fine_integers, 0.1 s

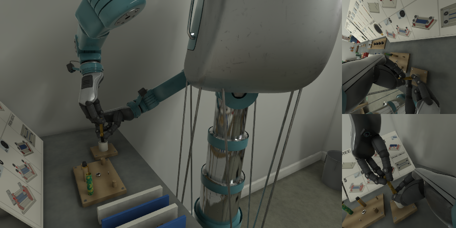R 398 31 861, 5 89 -45, 100 -6 0, 0, tips 16 36 124, 17 57 125, 7 45 62. L 399 38 919, -24 -27 -93, 8 -96 25, 0, tips 15 -40 125, 25 -55 126, 6 -53 124. Base. Camera 136 626 1157, 7 -94 -33, -100 -9 3
39755,3136,86080,-15983,-15133,-9814,0,1608,3597,12400,1750,5652,12508,668,4498,6249,39856,3815,91858,28517,715,-3663,0,1472,-4007,12462,2451,-5513,12584,578,-5288,12449,0,0,0

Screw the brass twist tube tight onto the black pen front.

39850,3045,86083,-15992,-15137,-9823,0,1830,5526,11683,1913,4061,11869,666,4500,6238,39896,3758,91855,28409,-6177,-4495,0,1602,-5190,12097,2276,-4875,12351,570,-5063,12330,-6,0,0
